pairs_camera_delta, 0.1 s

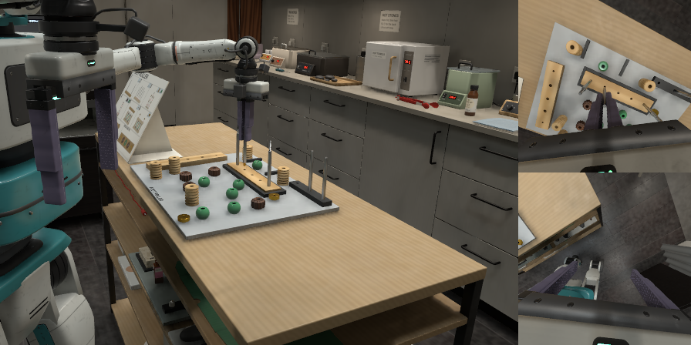R -237 5 643, -3 95 32, -18 31 -93, 128. L -42 -108 1419, -3 94 33, 87 19 -46, 9. Base. Camera 493, 3 -95 -32

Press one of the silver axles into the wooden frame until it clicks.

R: position x=+0 y=+0 z=+0 | L: position x=+0 y=+2 z=+1 grip=-9 | base forward=+0 left=+0 turn_left=+0.0
